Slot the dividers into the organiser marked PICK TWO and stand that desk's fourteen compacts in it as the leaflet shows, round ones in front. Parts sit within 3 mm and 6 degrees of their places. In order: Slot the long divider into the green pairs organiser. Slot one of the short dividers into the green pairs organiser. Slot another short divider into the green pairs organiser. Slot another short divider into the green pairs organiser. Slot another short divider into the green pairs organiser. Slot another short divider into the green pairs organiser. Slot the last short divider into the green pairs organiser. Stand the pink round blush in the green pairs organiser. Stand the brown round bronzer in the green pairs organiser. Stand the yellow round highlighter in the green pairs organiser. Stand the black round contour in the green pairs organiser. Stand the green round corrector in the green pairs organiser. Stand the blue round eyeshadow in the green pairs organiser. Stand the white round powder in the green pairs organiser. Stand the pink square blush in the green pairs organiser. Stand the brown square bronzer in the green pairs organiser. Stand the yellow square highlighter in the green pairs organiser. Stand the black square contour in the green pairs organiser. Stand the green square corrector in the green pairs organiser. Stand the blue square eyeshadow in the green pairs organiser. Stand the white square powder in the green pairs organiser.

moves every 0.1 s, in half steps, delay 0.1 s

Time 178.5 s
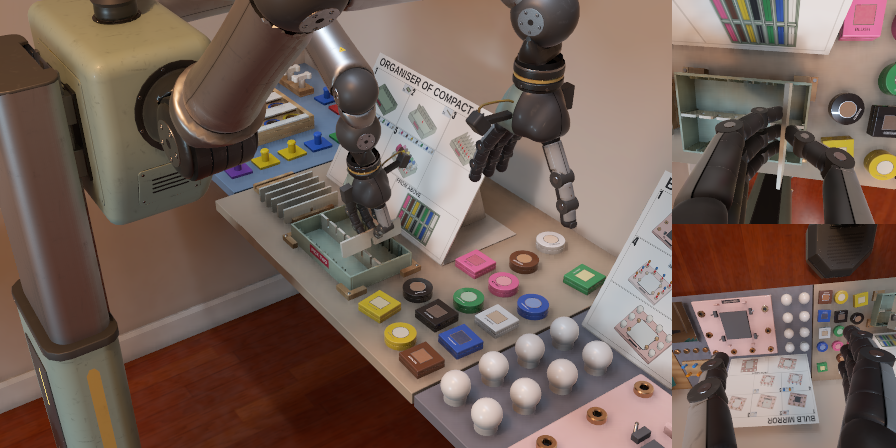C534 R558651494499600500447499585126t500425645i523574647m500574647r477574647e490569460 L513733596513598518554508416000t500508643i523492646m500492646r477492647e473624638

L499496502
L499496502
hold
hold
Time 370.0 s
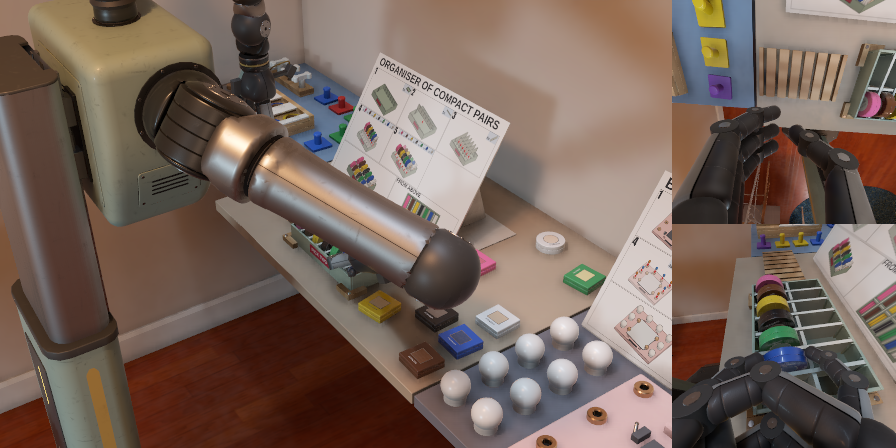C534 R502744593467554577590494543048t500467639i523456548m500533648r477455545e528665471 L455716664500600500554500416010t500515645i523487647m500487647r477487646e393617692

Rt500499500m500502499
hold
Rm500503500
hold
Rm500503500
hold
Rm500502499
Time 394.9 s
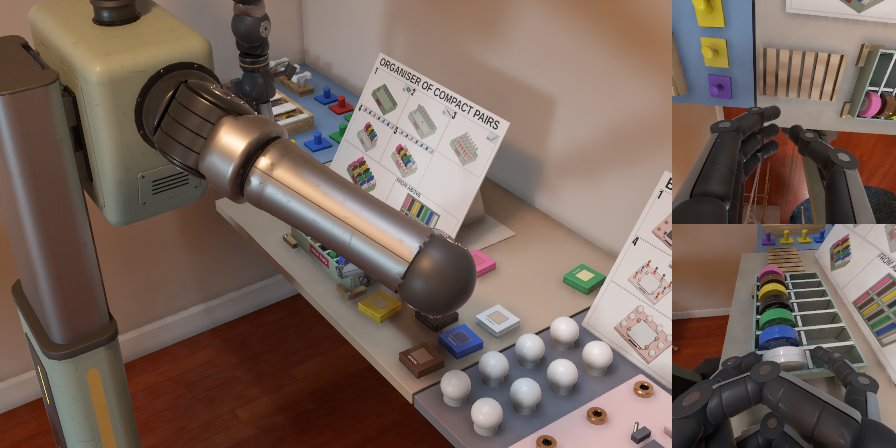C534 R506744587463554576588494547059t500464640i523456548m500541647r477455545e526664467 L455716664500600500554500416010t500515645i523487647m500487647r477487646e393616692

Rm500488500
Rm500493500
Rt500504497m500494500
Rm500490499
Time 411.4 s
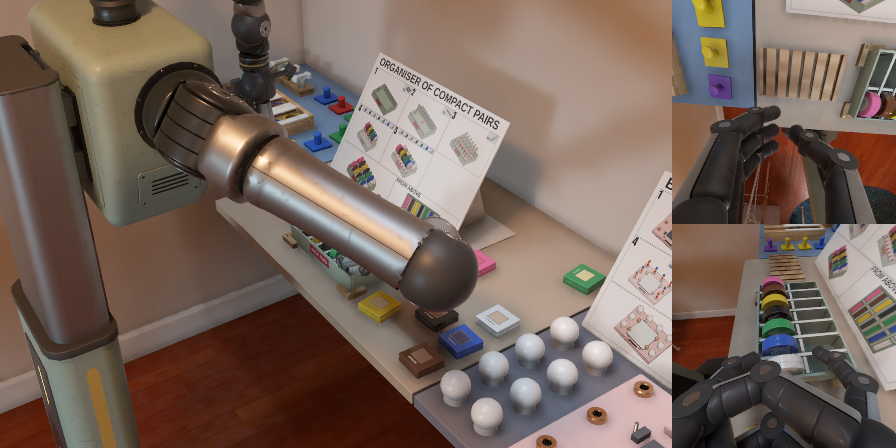C534 R506739586463554575588494548059t500464640i523456548m500541647r477455545e526661465 L455716664500600500554500416010t500515645i523487647m500487647r477487646e393616692

R498518499
R498516499
R498512499
R498508499
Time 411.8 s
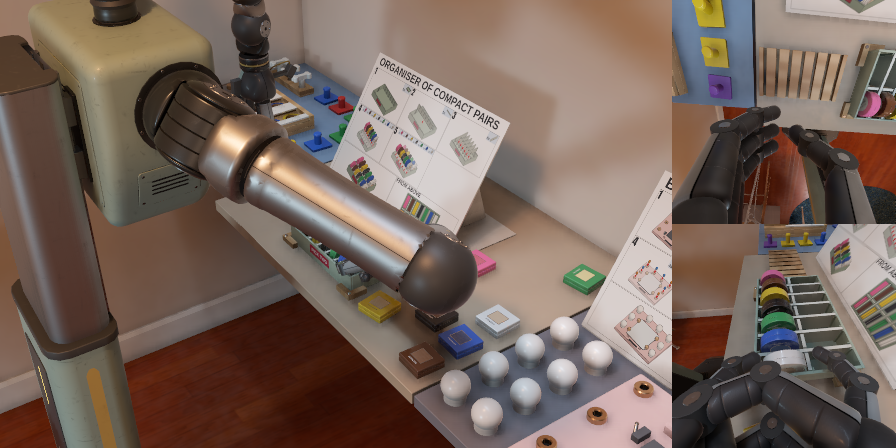C534 R506742586462554575588494548059t500464640i523456548m500541647r477455545e526663466 L455716664500600500554500416010t500515645i523487647m500487647r477487646e393616692

R498504499
R498502499
hold
hold
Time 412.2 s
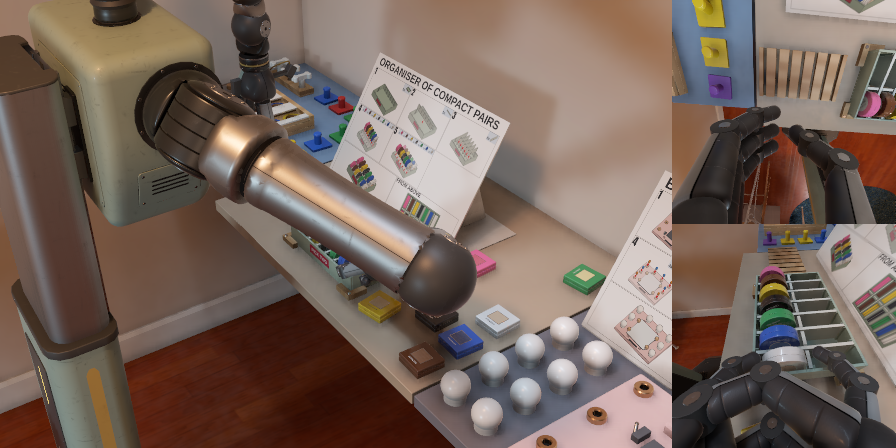C534 R506744586463554575588494548059t500464640i523456548m500541647r477455545e526664467 L455716664500600500554500416010t500515645i523487647m500487647r477487646e393616692

hold
Rt500508499m500488500
hold
Rm500488500
Rm500493500
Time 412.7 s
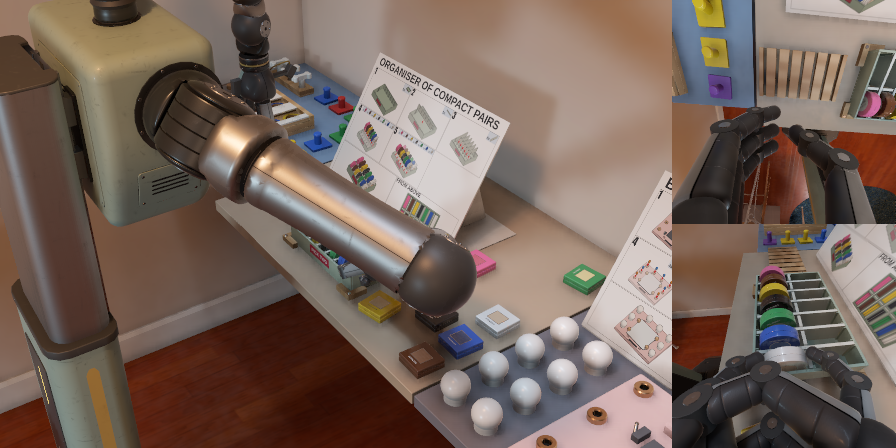C534 R506744586463554575588494548044t500470640i523456548m500532647r477455545e526664467 L455716664500600500554500416010t500515645i523487647m500487647r477487646e393616692

Rt500504497m500493500
Rm500489499
Rm500486498
Rm500485496
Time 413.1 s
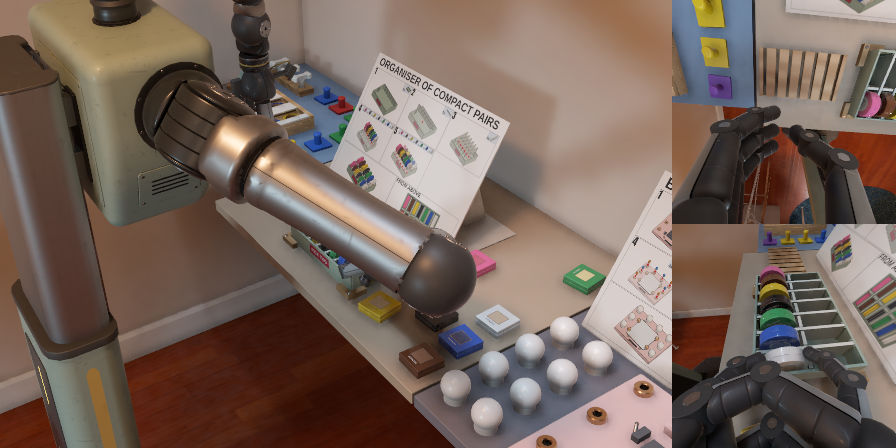C534 R506744586463554575588494548041t500470638i523456548m500529648r477455545e526664467 L455716664500600500554500416010t500515645i523487647m500487647r477487646e393616692

Rm500485496
hold
hold
R498498499m500500499
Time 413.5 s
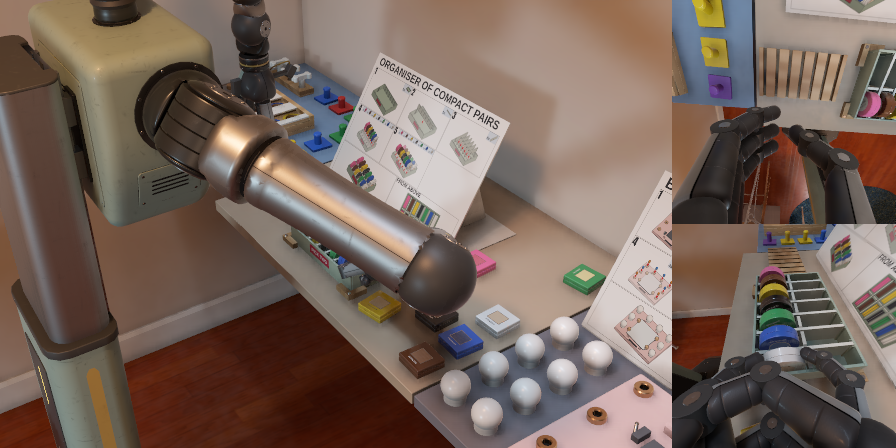C534 R506744586463554575588494548040t500469638i523456548m500526647r477455545e526664467 L455716664500600500554500416010t500515645i523487647m500487647r477487646e393616692

R497498498
R494498499500506500500
R492498497500510500500m500497499
R493500496500508500500t500502499
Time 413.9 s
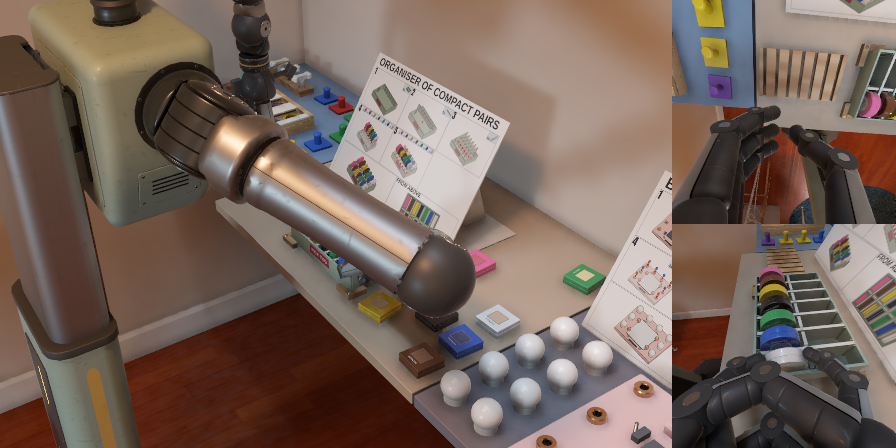C534 R506744586465554576589494545041t500471637i523456548m500529647r477455545e526664466 L455716664500600500554500416010t500515645i523487647m500487647r477487646e393616692

hold
hold
hold
Rt500492502m500505501
hold
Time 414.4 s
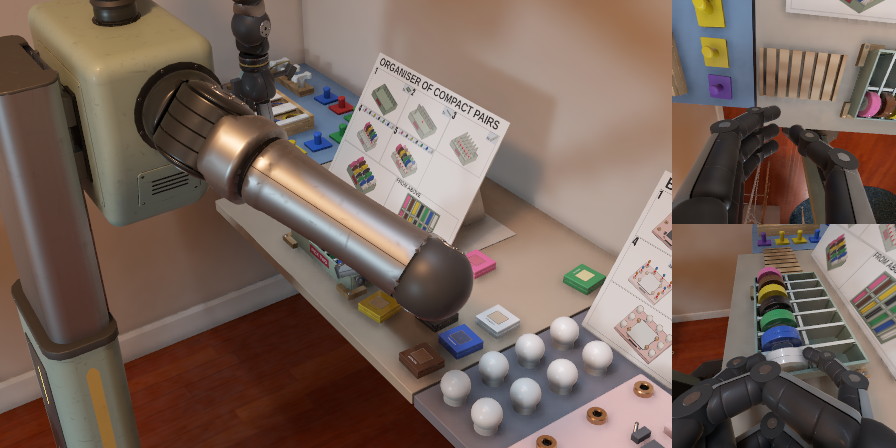C534 R505744586466554577590494543040t500471637i523456548m500529647r477455545e525664465 L455716664500600500554500416010t500515645i523487647m500487647r477487646e393616692

hold
Rm500504500
Rt500500499
Rt500501499
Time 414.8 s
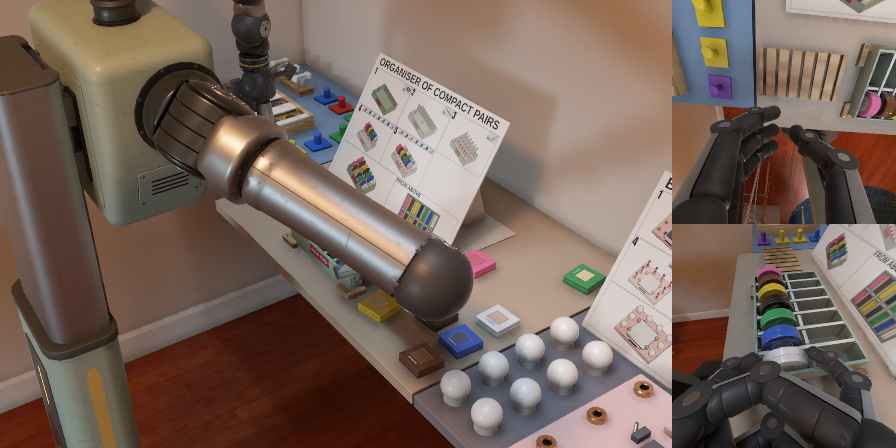C534 R505744586466554577590495543053t500464639i523456548m500535647r477455545e525664465 L455716664500600500554500416010t500515645i523487647m500487647r477487646e393616692

Rm500503500
Rt500502499
Rt500501500
Rm500502499
Rm500502499
Rm500503499
R498498499t500498502
R498488499
R499476497
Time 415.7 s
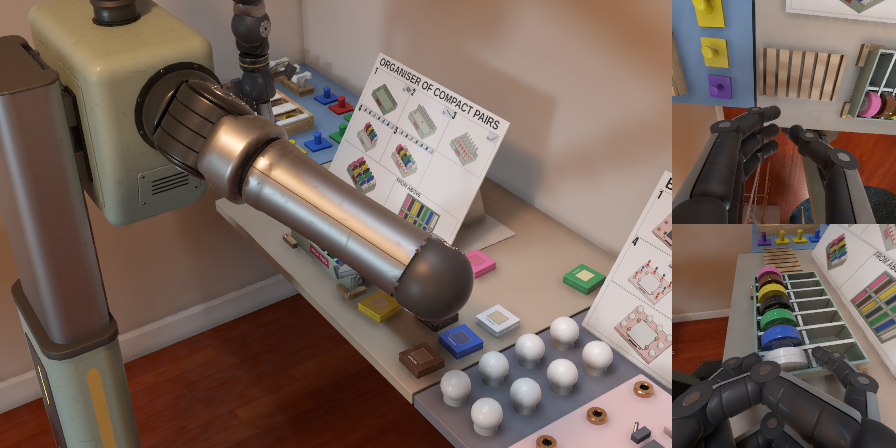C534 R505744586466554577590494543057t500465638i523456548m500540646r477455545e525664465 L455716664500600500554500416010t500515645i523487647m500487647r477487646e393616692

R500472496
R501476494
R505480489
R508484484
